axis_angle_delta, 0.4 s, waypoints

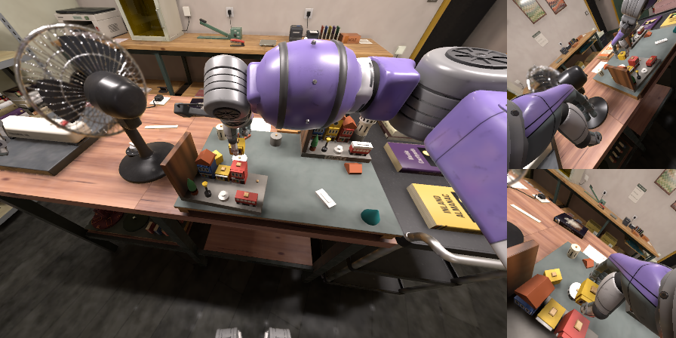R 501 45 158, 1 0 -100, 100 -8 1, 36, tips 15 21 124, 24 72 125, 6 72 125, -10 40 58. L 331 430 283, 0 0 -100, -87 49 0, 29, tips 15 -24 124, 24 -68 125, 6 -70 125, -10 -40 66. Base. Head 0 49. Camera 141 0 465, 66 0 -75, 0 -100 0

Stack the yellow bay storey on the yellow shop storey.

right position: -3.5 4.0 -1.0; rotation: 0.01 0.05 -1.00 7.2; gripper: 2.1; thumb: 0.3 3.6 -1.3; index: -0.2 -1.9 -0.5; middle: -0.1 -1.8 -0.7; ring: 0.0 0.1 -0.1
left position: 0.1 0.0 0.0; gripper: 3.0; thumb: 0.0 0.1 0.0; index: 0.0 0.0 0.0; middle: 0.0 -0.1 0.0; ring: 0.0 0.0 0.0
base: 0.0 -0.1 0.0
